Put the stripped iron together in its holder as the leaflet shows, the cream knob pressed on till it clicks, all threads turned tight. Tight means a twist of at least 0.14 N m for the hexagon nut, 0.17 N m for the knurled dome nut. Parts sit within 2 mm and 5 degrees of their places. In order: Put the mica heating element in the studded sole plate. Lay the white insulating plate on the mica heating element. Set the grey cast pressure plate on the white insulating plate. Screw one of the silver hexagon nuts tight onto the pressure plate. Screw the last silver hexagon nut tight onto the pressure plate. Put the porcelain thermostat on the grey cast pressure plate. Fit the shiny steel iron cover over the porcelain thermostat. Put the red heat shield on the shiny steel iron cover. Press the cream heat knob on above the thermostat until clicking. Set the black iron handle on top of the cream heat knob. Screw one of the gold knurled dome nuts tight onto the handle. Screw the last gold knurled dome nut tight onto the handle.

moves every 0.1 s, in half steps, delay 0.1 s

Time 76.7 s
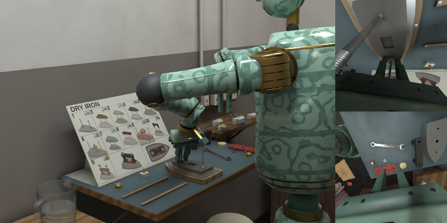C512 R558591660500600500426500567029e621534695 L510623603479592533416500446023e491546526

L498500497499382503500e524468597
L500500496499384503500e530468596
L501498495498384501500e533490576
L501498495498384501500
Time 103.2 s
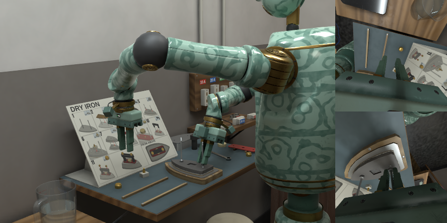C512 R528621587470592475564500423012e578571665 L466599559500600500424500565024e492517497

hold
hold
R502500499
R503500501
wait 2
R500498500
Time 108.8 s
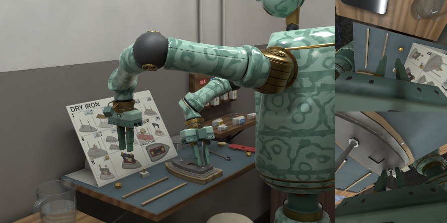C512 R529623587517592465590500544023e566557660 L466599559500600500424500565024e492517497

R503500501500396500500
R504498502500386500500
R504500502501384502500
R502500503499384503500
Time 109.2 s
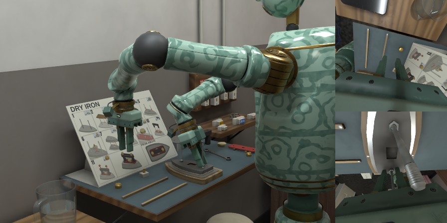C512 R529623587537592486536500593023e559557648 L465599559500600500424500565024e492517497

R502500503499384503500
R500500504500384500500e488508447
R500500504501386502500
R500500504501386502500
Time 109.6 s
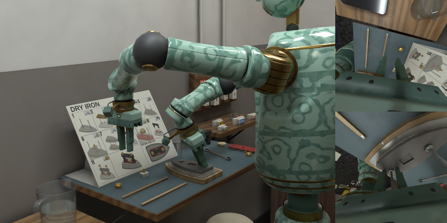C512 R529623588535592517454501589023e555557635 L465599559500600500424500565024e492517497

R500500504501384502500
R498500504500384500500e511528498
R497500502498384501500
R497500499498386501500
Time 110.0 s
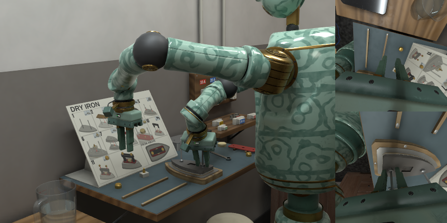C512 R529623589510592538403500525023e555560632 L466599559500600500424500565024e492517497

R497500499499386503500e534554531
R497500499501384502500
R497502499501384502500
R497502499500384500500
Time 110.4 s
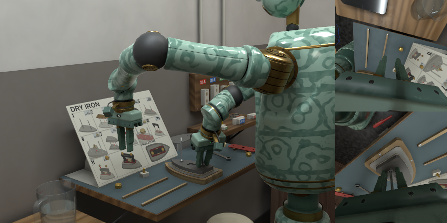C512 R528623588479592533416500445023e562571638 L466599559500600500424500565024e492517497

R498500497498384501500
R498498497499384503500
R498498497499384503500
R500498496499384503500
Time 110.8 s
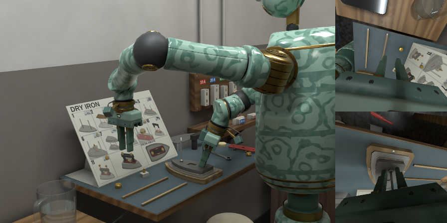C512 R528623588462592506484500401023e573579650 L466599559500600500424500565024e492517497

R500498496499382503500
R501498497499390503500
R501498497498402501500e513474534
R501498497498432501500
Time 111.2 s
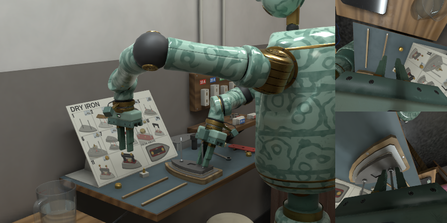C512 R528623587468592477560501420023e578573663 L466599559500600500424500565024e492517497

R500498500500468500500
hold
hold
R502500499500500500486
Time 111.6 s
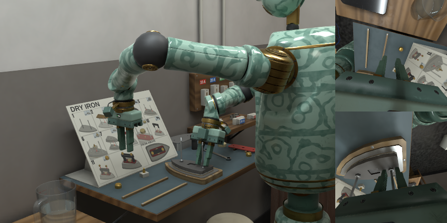C512 R528623587475592471576500435023e579571665 L466599559500600500424500565024e492517497

hold
hold
hold
R500500500500508500496
R498500501500538500500
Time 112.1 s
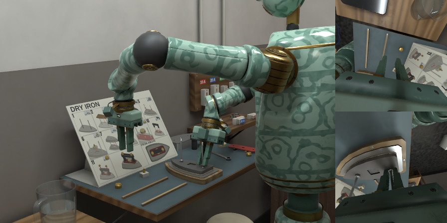C512 R528623587475592471576500435012e579571665 L466599559500600500424500565024e492517497

R499502503500572500500
R499502503501596497500e487526466
R500502504501610497500
R501502502501616497500
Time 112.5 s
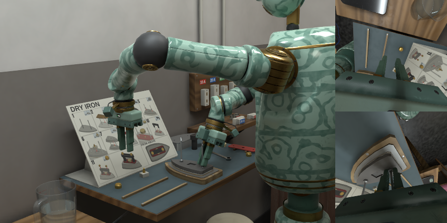C512 R528623587464592485541500409012e577574662 L466599559500600500424500565024e492517497

R501502502499616498500e469524428
R503504501500616500500
R503504501500616500500
R503504501499616498500
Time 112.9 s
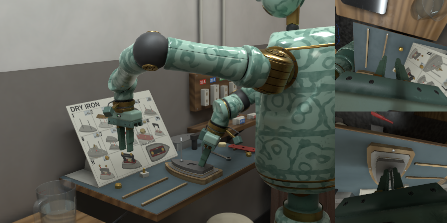C512 R528623589465592516459501409012e571578648 L466599559500600500424500565024e492517497

R504504500499616498500
R503504498500616500500
R505502497500616500500
R505502497499616498500e470454469
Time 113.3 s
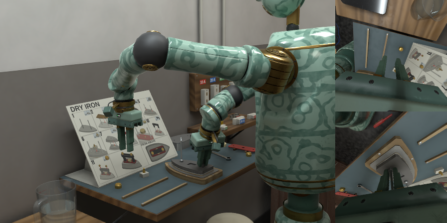C512 R528623589488592537405500469012e560569636 L466599559500600500424500565024e492517497

R505502497499616498500
R504502495500616500500
R503502494500618500500e491480501
R503502494500618500500
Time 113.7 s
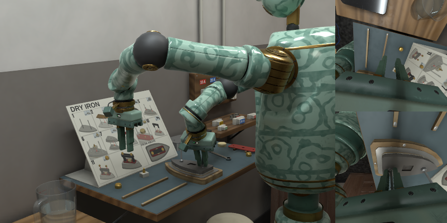C512 R529623589519592534413500549012e555560631 L466599559500600500424500565024e492517497

R500500493500616500500
R500500493500616500500
R498500492500618500500e517502553
R496500493500618500500e526508564
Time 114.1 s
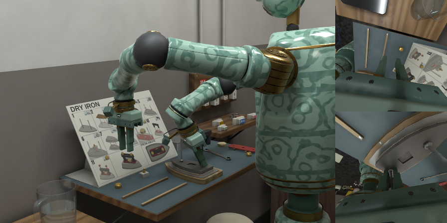C512 R530623588538592509478500598012e555557637 L466599559500600500424500565024e492517497

R496500493500616500500
R494500494500616500500
R494500497499614498500
R494500497499604498500
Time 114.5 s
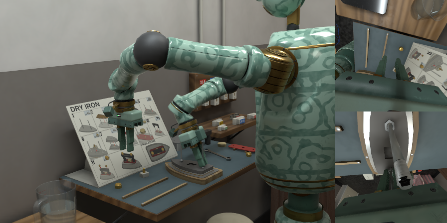C512 R530623587531592478558500581012e561558651 L466599559500600500424500565024e492517497

R495498499499586498500
R495498499500550500500
R497498499500520500500
R497498499500504500500
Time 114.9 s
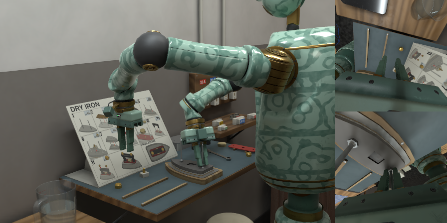C512 R529623587514592464594500535012e567558661 L466599559500600500424500565024e492517497

hold
R497498499500500500511
hold
hold
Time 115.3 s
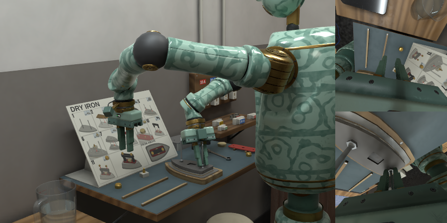C512 R529623587513592464594500533023e567558661 L466599559500600500424500565024e492517497

hold
R502500499498492501500
R503500501498462501500
R503500501500428500500
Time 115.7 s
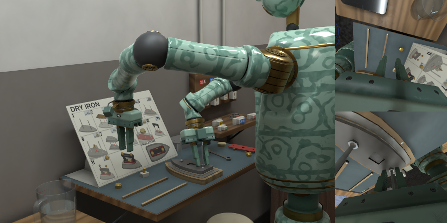C512 R529623587514592464594500535023e567558661 L466599559500600500424500565024e492517497

R503500501501402502500
R503500501501390502500e462502430
R504500502498386501500
R505500504498384501500
